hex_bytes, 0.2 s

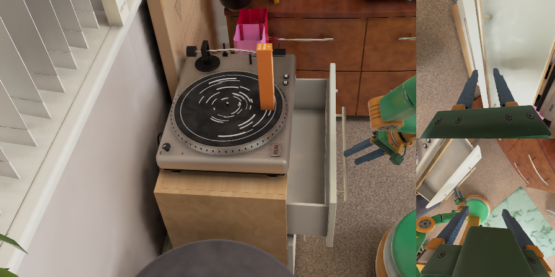R 438 696 1107, 0 100 0, 84 0 55, 80. L 274 1125 945, -68 70 22, -69 -71 13, 36. Camera 1556, -10 72 69, 99 13 0

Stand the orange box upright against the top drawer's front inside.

80080080080080080000076B88F6C384A7D79248DF
